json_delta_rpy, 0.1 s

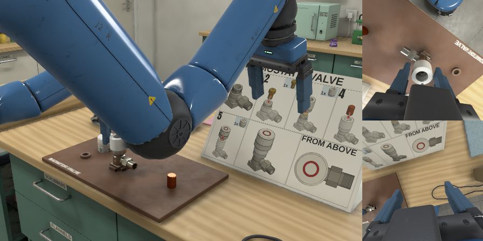R 635 -185 269, 28 2 -96, 1 -100 -2, 94. L 509 193 91, 0 0 -100, -48 88 0, 53. Camera -15 -596 503, 64 68 -36, 73 -68 1

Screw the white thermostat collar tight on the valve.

{"left": {"position": {"x": -0.2, "y": 0.3, "z": -0.1}, "rotation": {"roll": 0.0, "pitch": 0.0, "yaw": 12.2}}}
